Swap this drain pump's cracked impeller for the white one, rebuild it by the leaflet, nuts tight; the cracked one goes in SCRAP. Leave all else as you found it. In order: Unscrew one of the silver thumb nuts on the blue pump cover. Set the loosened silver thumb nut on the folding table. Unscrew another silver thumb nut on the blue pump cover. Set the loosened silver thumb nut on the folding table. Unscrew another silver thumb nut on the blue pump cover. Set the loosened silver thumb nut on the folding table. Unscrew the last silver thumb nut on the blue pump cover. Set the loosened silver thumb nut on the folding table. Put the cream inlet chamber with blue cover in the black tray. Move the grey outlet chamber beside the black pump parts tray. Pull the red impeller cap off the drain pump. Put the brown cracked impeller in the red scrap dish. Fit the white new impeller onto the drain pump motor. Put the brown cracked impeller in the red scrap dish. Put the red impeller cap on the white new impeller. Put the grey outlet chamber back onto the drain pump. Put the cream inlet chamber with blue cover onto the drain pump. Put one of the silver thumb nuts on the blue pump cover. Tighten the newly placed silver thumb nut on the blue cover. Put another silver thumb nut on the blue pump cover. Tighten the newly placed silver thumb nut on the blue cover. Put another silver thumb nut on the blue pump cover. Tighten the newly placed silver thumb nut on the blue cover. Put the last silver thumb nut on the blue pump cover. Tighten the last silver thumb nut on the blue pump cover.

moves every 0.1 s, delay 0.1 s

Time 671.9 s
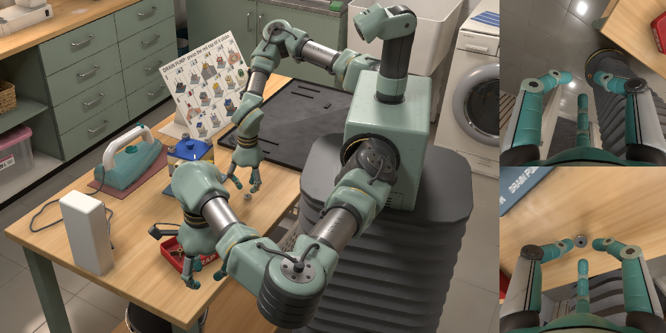C535 R502748587500600500600500505032t500476646i521512646m479513646e527653643 L479705453500600500452500587037t500527646i523487646m477487646e519655396

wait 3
R501499501
hold
hold
R500503498
R501508496
R501517496
R501524497
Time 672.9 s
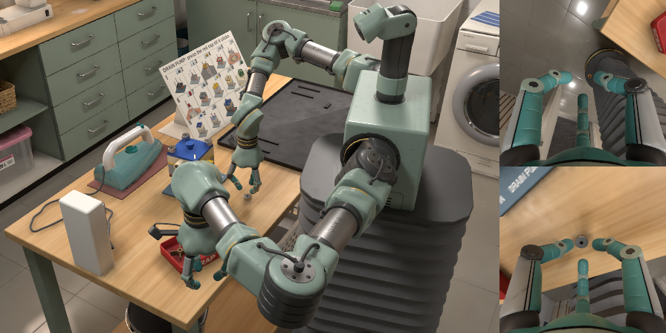C535 R501749587500600500600500505032t500476646i521512646m479513646e527654642 L479705453500600500452500587037t500527646i523487646m477487646e519655396

R501524499500499501500e494515495
R501520500t500503500i497498500m503498500
Rt500504500i496498500
R501505500500500500500t500504500i496498500m503498500
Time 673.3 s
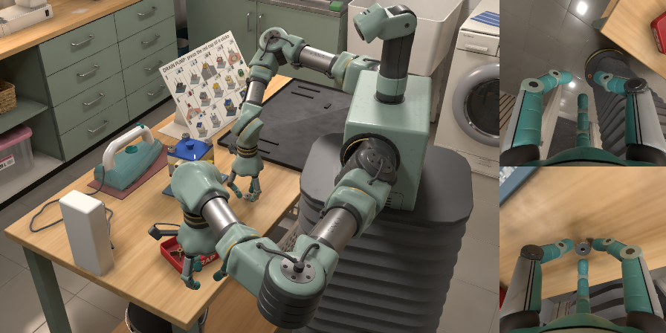C535 R501756586500600500600500506031t500477646i521512646m480512646e525658641 L479705453500600500452500587037t500527646i523487646m477487646e519655396

R502501501t500504500i496498500m503498500
Rt500504500i496497500m503498500
Rt500502500i501500500m503498500
Rt500502499i497498499m502498499
